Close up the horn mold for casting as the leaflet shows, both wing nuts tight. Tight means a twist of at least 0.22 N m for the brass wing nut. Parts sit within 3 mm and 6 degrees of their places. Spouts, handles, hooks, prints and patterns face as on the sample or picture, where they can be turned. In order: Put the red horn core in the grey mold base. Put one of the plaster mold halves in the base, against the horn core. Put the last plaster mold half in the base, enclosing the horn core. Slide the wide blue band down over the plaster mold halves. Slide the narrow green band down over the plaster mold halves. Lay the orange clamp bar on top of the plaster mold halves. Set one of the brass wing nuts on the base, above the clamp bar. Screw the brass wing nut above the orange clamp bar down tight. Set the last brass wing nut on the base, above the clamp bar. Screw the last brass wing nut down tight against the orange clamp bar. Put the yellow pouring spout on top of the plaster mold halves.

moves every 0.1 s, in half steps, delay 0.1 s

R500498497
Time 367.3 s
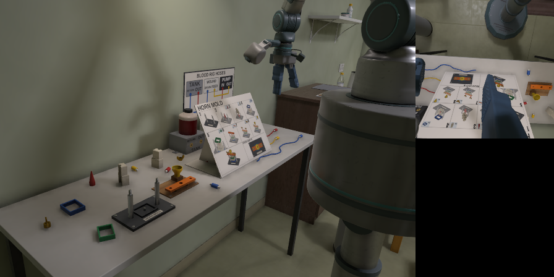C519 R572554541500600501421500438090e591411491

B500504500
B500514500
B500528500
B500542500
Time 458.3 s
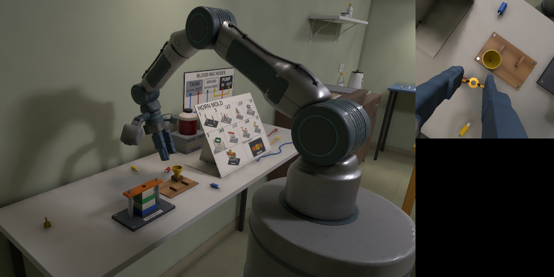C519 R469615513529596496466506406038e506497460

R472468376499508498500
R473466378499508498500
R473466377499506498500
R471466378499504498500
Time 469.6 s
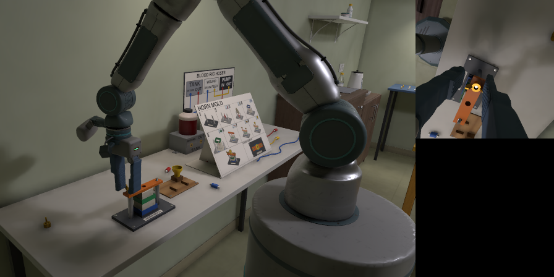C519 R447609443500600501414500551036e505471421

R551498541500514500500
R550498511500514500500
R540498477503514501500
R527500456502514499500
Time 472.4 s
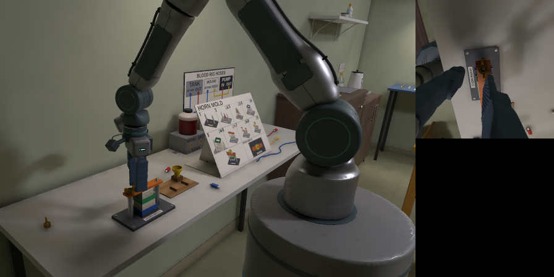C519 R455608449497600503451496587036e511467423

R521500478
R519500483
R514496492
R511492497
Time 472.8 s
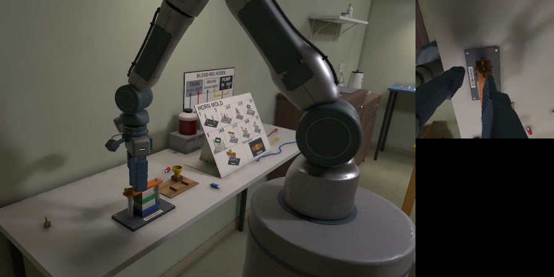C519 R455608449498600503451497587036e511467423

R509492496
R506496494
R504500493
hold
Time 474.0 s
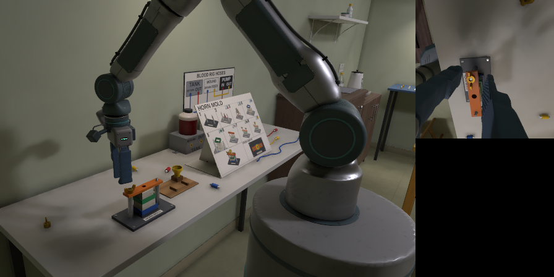C519 R441603447501600501448500585043e507470422

R378534475499496502503
R380538475
R381538474501498503503
R384544476
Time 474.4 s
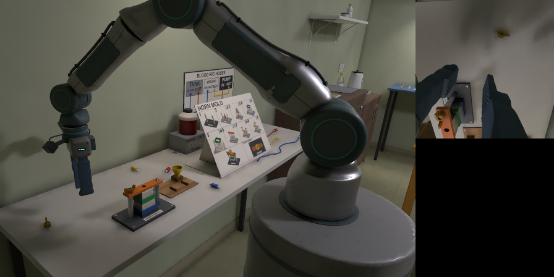C519 R419609443502600500446501584047e491487421

R394552479
R420558483
R447556489
R473544494
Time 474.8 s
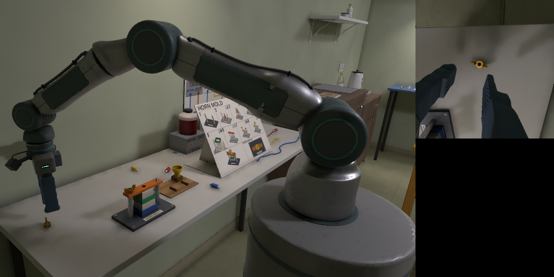C519 R396620439502600501445501583050e477509419

R489528498
R498512499
hold
hold
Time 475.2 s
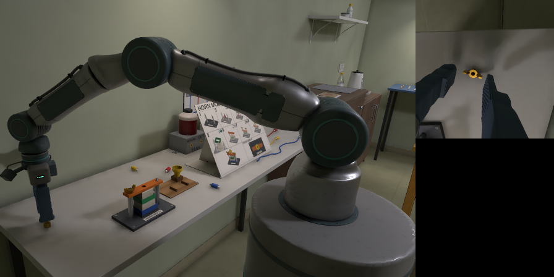C519 R392627438501600501445500584050e475518419

hold
hold
R503498499
R504496501
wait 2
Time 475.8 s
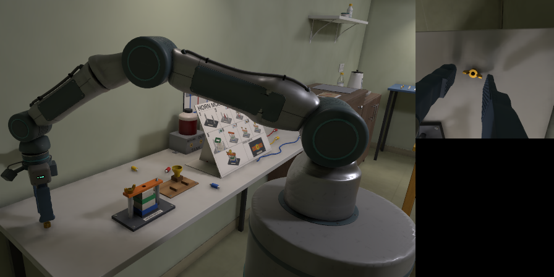C519 R393627438500600501445500584050e475517419

hold
R504506498
R506514499
R507524497
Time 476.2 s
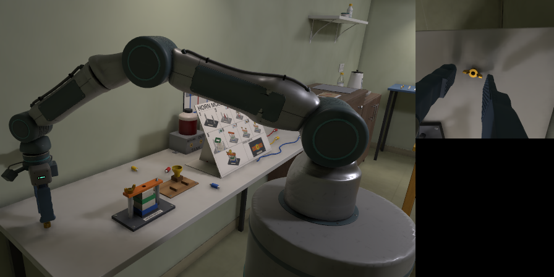C519 R393628438500600501445500584050e475517419

R505530496500502500500
R503526495
R503516495
R505506496
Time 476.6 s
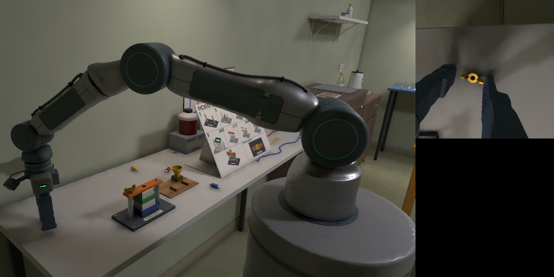C519 R393634438501600501446500584050e474521419

R504500498
hold
R501498498500500500481
hold
hold
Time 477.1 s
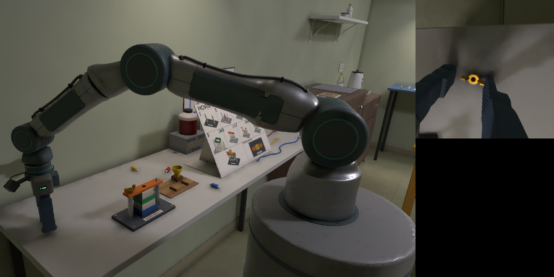C519 R393635438501600501446500584050e474521419

hold
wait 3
R503496499500500500490
hold
R503498499
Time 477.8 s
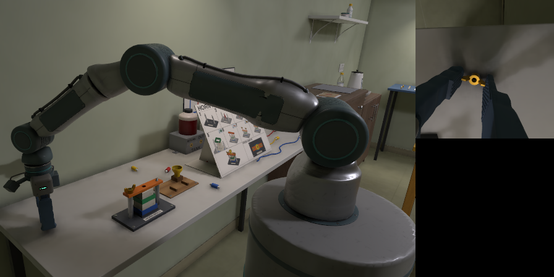C519 R393635437501600501446500584038e474521419

hold
hold
hold
R503488499
R506474499500498500500
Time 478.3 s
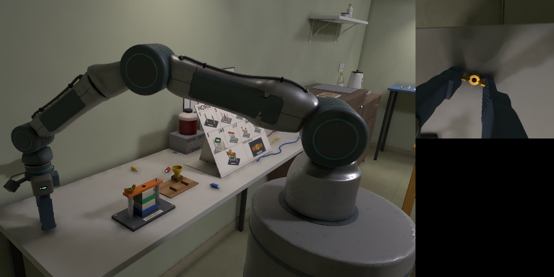C519 R393635438501600501446500584038e474521419

R515458503500486500500
R532450507500472500500
R551444515499456502500
R567444519500442500500
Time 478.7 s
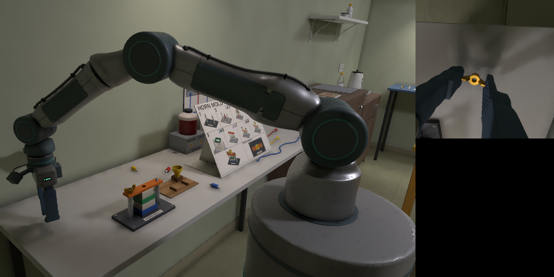C519 R396627438500600501437500578038e476513419

R574452522500436500500
R576462522499434498500
R575468522499434498500
R573470522499434498500
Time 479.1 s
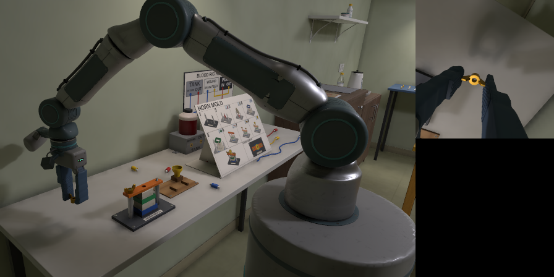C519 R409618442499600501412499547038e485495422

R571472520500432500500
R568474519500432500500
R567474519500434498500
R567472520500434498500
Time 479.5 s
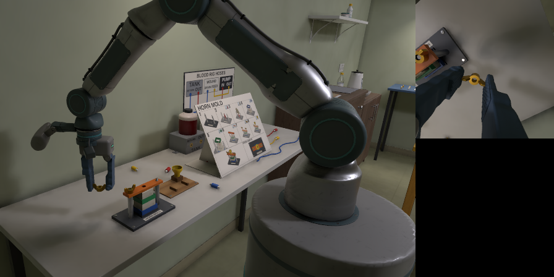C519 R426612448498600501400498491038e495483424

R568472519500434500500
R572472519500436500500
R572472520501436498500
R577474522501438498500
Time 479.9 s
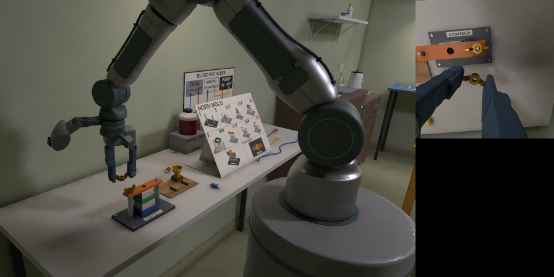C519 R439607452498600501413498450038e505473426

R580478523500440497500
R583486524500446497500
R570502520502456499500
R552518513502468499500
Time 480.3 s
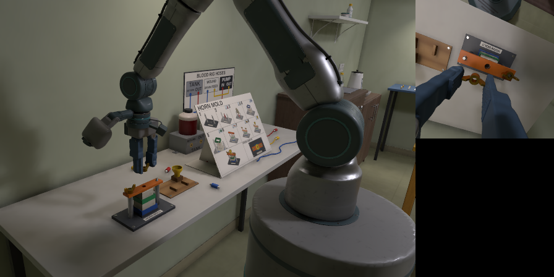C519 R458602458498600500449499414038e515466428

R530526505499482498500
R512524502
R504512498502498499500
R501502497
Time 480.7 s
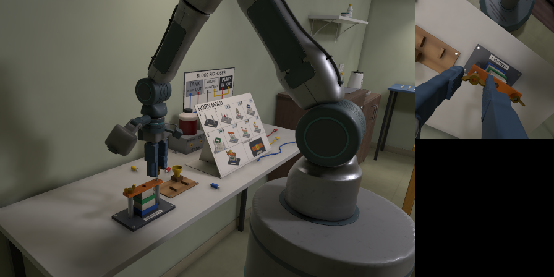C519 R466606460498600500463499407038e517466430

hold
hold
hold
hold
R498500494
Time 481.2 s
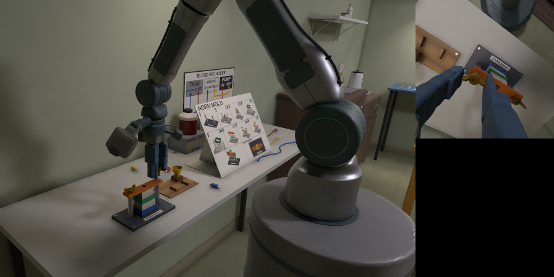C519 R466607461498600501463500407038e516466430

R496500495
hold
hold
hold
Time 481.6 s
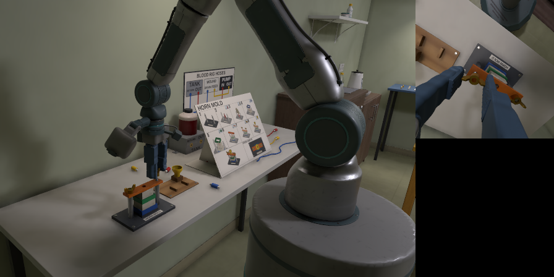C519 R466607460498600501463500407038e516466430

R501500497
R501504497
R500508500503500501500
R500510500
R501510497
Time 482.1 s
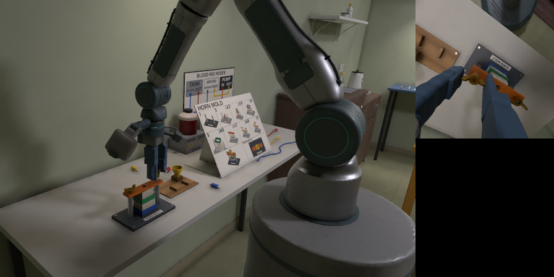C519 R466608461498600501463500407038e516467430

R501510497
R499510498
R499510498
R499498498
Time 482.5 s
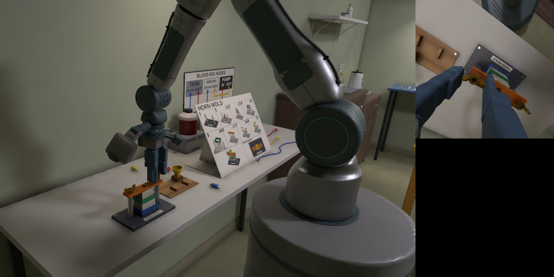C519 R466610461498600502463501407038e514468431

hold
hold
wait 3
R494500502500542500500
R490502506500586500500
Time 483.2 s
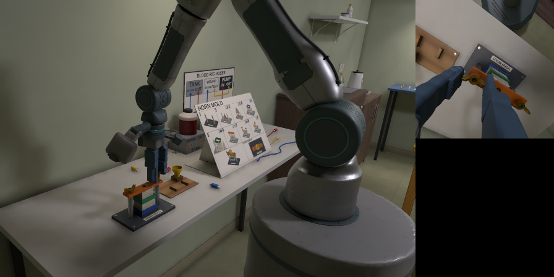C519 R466610461498600502463501407038e514468431

R490502510503604501500
R492502512503604500500
R496502515502604501500
R497502514503598499510
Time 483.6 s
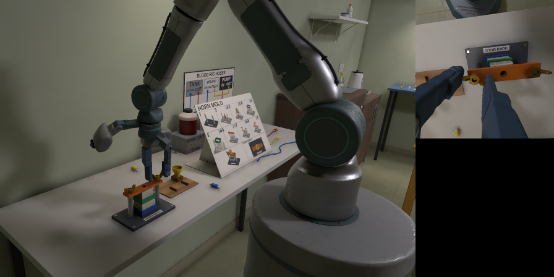C519 R464610463500600502408501462038e513469432

R500502508503562499500
hold
hold
R500496498
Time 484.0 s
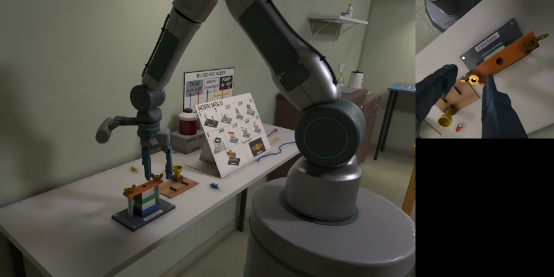C519 R463611465501600502400501498048e512470433

R496484500498500502500
R492474504496500502500
R493480518496500502500
R497494530
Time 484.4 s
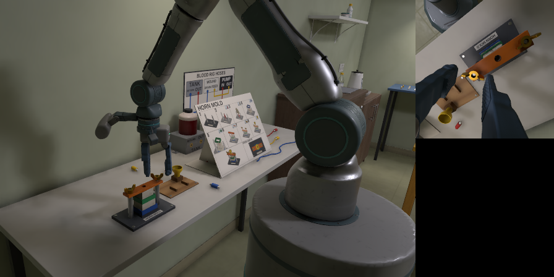C519 R462607466500600501400500498048e513469433

R501500522
hold
R500498498
hold
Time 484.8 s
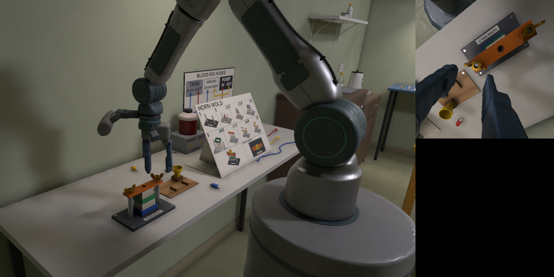C519 R462607471500600500400500498048e514470436

R502498498502500500488
R520498505500504500500
R540498509500508500500
R554500499500510500500
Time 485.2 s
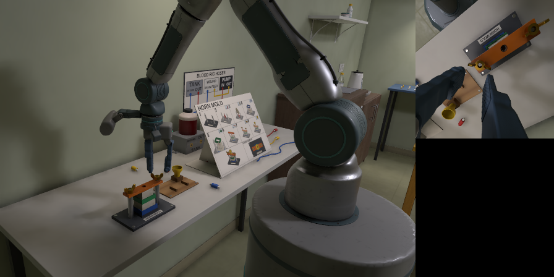C519 R465607472500600500400500500036e515469436

R554498480500508498500
R537498461502508498500
R516500447502510500500
R495500438500510500500
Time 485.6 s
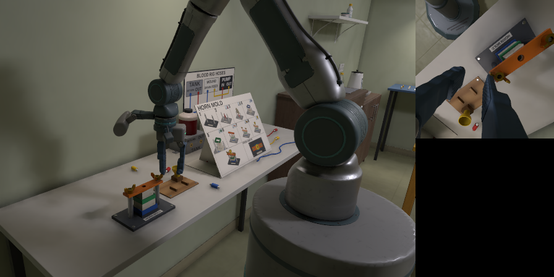C519 R474607467500600501400500507036e520466435

R478498442500508498500
R462498461500508498500
R454500487500508500500
R461500513498508500500
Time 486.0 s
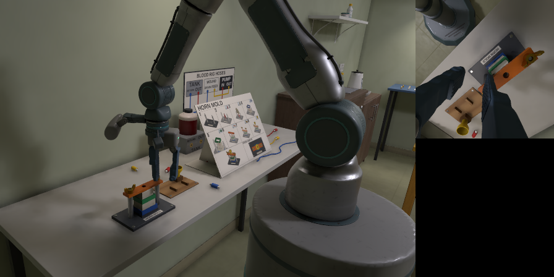C519 R469607458501600501401500514036e517465429

R470500530500508500500
R488500554500510502500
R509500567500510502500
R529498558500508502500
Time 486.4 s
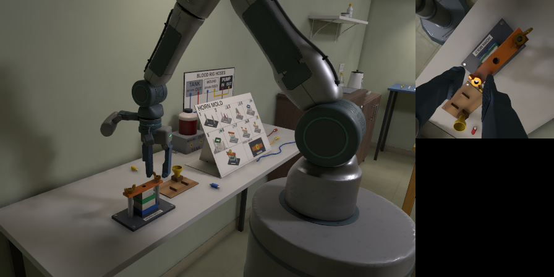C519 R464608466500600500402500521036e514468432

R540498526500508500500
R544498494502510500500
R542498469502510500500
R526498452502508499500
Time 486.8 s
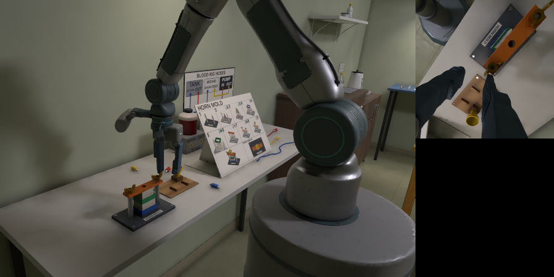C519 R471608471500600500404500526036e518467436

R504498443499508498500
R482500441499508498500
R464500447499508498500
R456500471500508500500
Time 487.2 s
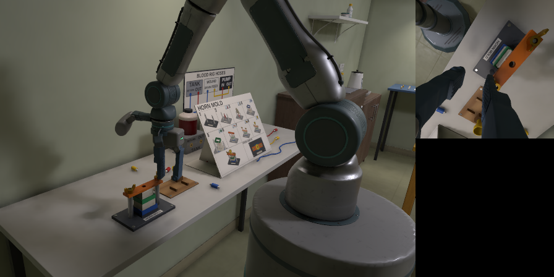C519 R472608460500600500406500533036e519465431

R454500497500508500500
R465500521500510500500
R476500537501510502500
R501500556501508502500
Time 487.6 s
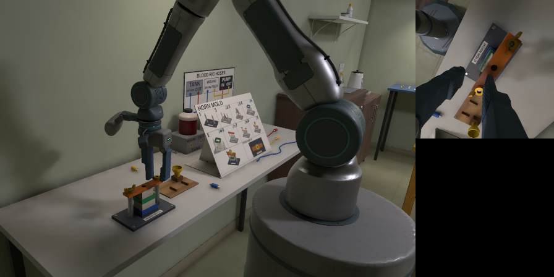C519 R464608461501600500408500540036e514467430

R526498563500508500500
R543498546500510500500
R547498515500510500500
R543498483502508499500
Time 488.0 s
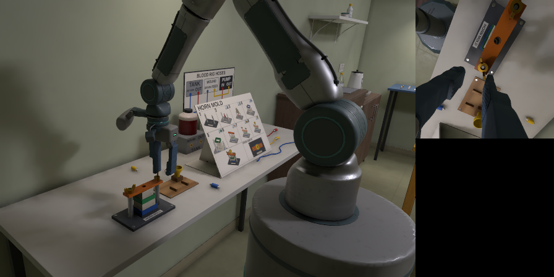C519 R470608471500600500411500546036e517468436

R533498460502508499500
R514500447502508499500
R491500443500508500500
R468500447499508498500
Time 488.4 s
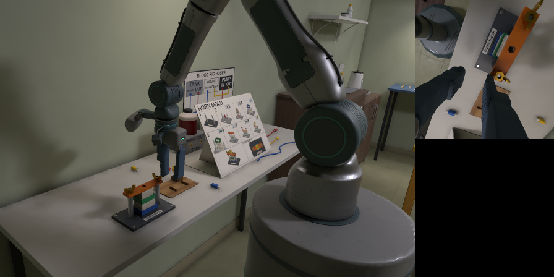C519 R475608464500600501415499552036e520465433

R453498458499510498500
R450500482500510500500
R455500508500508500500
R472500529500508500500
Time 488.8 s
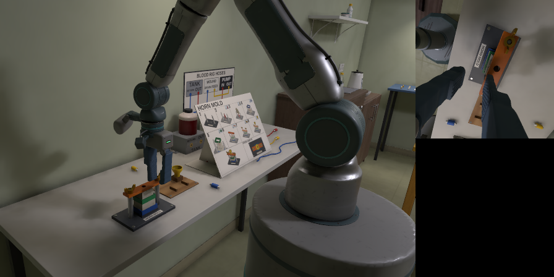C519 R467608458501600501418500557036e515466429

R487498541501508502500
R516498553501508502500
R541498554500510500500
R554498536500510500500
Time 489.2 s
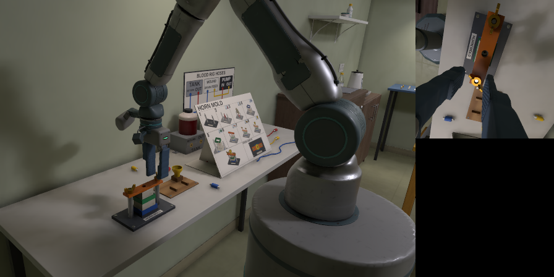C519 R465608468501600500422500563036e514469433

R549498506501508502500
R538498473501508502500
R524500452502508499500
R501500445500508497500
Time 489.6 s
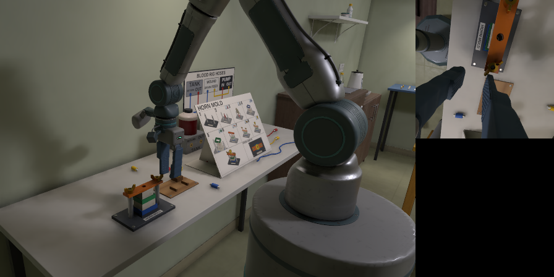C519 R474608469499600500426499568036e520466435

R478500447500510497500
R457500458500510500500
R446500469500508500500
R450500494500508500500
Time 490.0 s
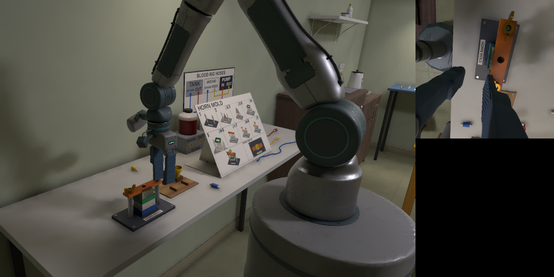C519 R469608458500600501432500573036e517465430

R458500519500508500500
R479498535499510501500
R497498543499508502500
R527498543
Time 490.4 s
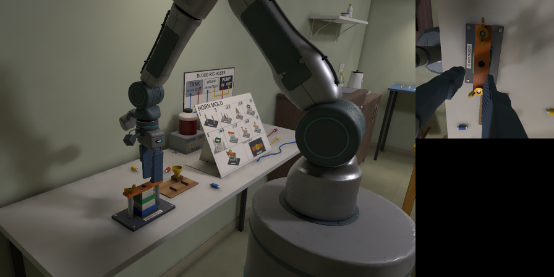C519 R462608463501600500437500578036e513469431

R548498536502502501500
R550498520
R538498500
R527500486
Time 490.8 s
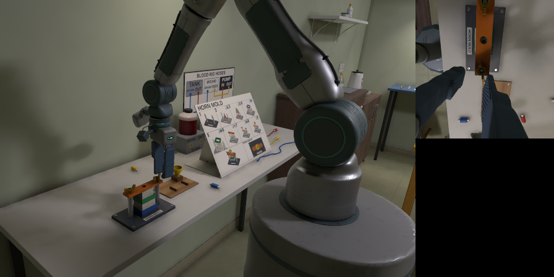C519 R470608470499600500438499579036e517468436

R526500480
R524500478
hold
hold
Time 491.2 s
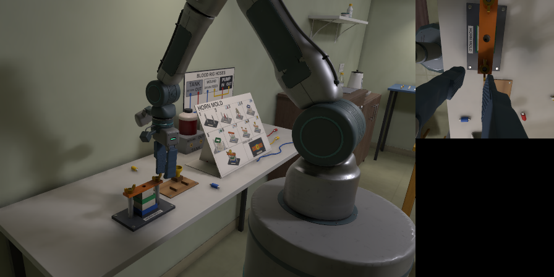C519 R471608469498600502438497579036e519466435

R518500486
R515500491
R507496498
R503492502
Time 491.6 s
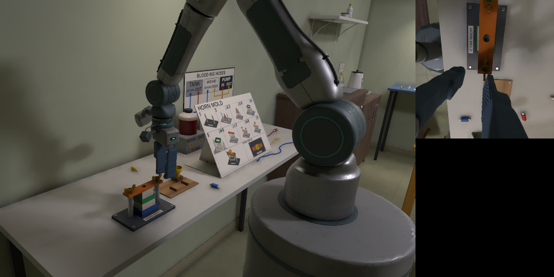C519 R471608470498600501438498579036e519466435

R500492503
hold
hold
hold
